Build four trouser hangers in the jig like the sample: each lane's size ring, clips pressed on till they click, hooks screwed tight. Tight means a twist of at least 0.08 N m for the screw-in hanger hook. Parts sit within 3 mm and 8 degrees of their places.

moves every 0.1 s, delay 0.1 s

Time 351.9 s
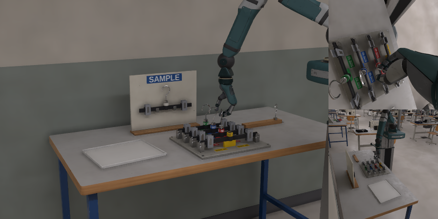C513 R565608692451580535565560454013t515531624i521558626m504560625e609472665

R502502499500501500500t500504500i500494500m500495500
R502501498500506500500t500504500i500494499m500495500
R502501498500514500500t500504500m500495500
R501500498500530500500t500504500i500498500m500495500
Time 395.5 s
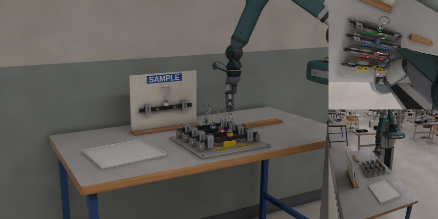C513 R573600677505580440494560580036t515521625i521572625m504572625e616465664

R493500495500444500500
R493500493500444500500
R495500492500444500500
R497500491500443501500
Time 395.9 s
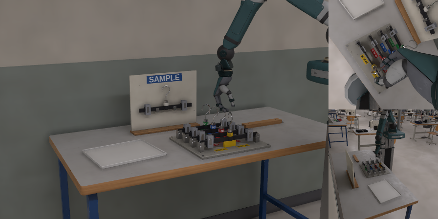C513 R572600675549579464436561548036t515521625i521572625m504572625e612467662

R499500491500443500500
R501500491500444500500
R503500491500444500500
R505500492500444500500
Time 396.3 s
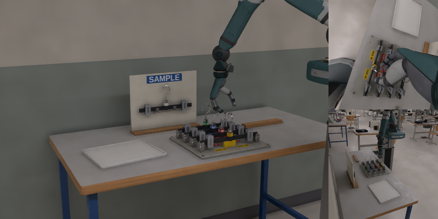C513 R572600673559580512422560483036t515521625i521572625m504572625e610467657

R506499493500443500500
R508499494500443500500
R509500496500444500500
R509500499500444500500
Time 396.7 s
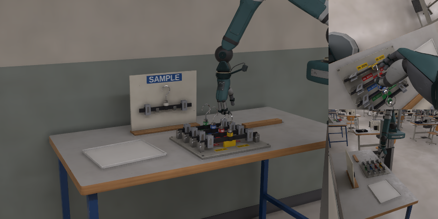C513 R574600672529580553461560430036t515521625i521572625m504572625e611464652

R509500500500443499500
R510502502500444499500
R509504504500444500500
R509508506500444500500
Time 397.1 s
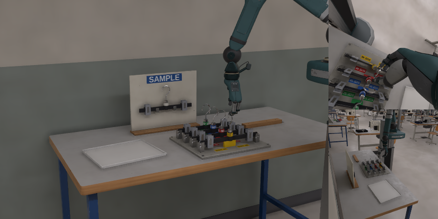C513 R576600672480580557527560425036t515521625i521572625m504572625e613462652

R507512507500447500500
R504512506500461500500
R501509504500478500500
R500504502500491500500
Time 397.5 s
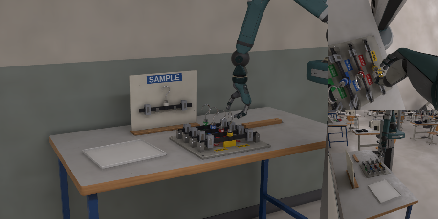C513 R577605674449580532568560458036t515521625i521572625m504572625e613464655

R500501501
hold
hold
R495503502t500506500i500496500m500495500
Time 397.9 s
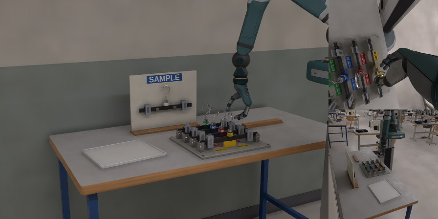C513 R577605674447580529570560461036t515521625i521572625m504572625e613464656

R491507505
R490507506t500506500i500496500m500495500
R490504505t500505500i500496500m500495500
R493502503t500505500i500496500m500495500
